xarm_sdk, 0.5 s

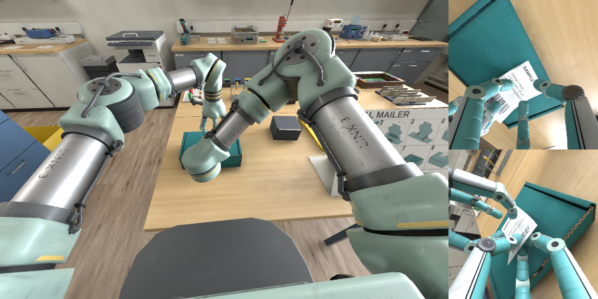R 528 -17 100, 81 -17 -57, -58 -4 -81, 0, tips 0 -10 145, 7 2 143, -3 0 144. L 596 -18 112, 0 0 -100, 100 -4 0, 39, tips 0 28 147, 24 -14 146, -24 -14 147. Base. Head -6 46. Camera 107 -8 511, 69 -7 -72, -10 -100 0
right.set_servo_cartesian([527.7, -16.6, 99.7, -124.9, -7.4, -96.5])
right.set_gripper_position(0)
right.move_thumb(0.0, -9.9, 144.9)
right.move_index(6.5, 1.8, 143.5)
right.move_middle(-3.2, 0.4, 143.9)
left.set_servo_cartesian([596.1, -18.1, 112.4, 179.9, 0.0, 87.4])
left.set_gripper_position(233)
left.move_thumb(0.0, 27.6, 146.7)
left.move_index(23.6, -14.2, 146.3)
left.move_middle(-23.8, -13.6, 146.5)
base.move(0.0, 0.0, 0.0)
head.move(-5.7, 45.8)

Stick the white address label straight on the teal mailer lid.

right.set_servo_cartesian([527.7, -16.8, 99.8, -124.9, -7.5, -96.5])
right.set_gripper_position(132)
right.move_thumb(0.0, 11.0, 131.0)
right.move_index(-18.4, -10.3, 123.5)
right.move_middle(22.8, -12.7, 121.9)
left.set_servo_cartesian([591.8, -19.0, 89.2, 179.9, 0.1, 87.4])
left.set_gripper_position(258)
left.move_thumb(0.0, 29.6, 146.7)
left.move_index(25.6, -15.2, 146.3)
left.move_middle(-25.8, -14.6, 146.5)
